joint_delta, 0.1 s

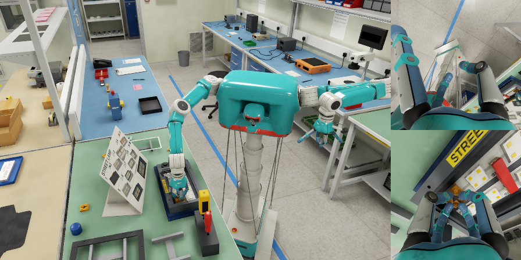R joints 85 33 -108 47 -65 64 78, 599 -254 66, 0 -1 -100, -61 79 -1, 19, tips 0 -16 123, 16 0 123, 0 16 123, -16 0 123. L joints 109 98 -92 134 -66 86 74, 302 339 311, -1 0 -100, 94 34 -1, 22, tips 0 18 123, 95 0 110, 0 -18 124, -96 0 108. Torso joints 531. Base. Camera 1511 196 1071, -79 -31 -53, -35 94 -3

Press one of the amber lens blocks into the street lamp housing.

R495496500494499498497501t500500500i500500500m500500500r500500500 L500500500500500500500501t500499500i502500498m500500500r501500501 B500500500
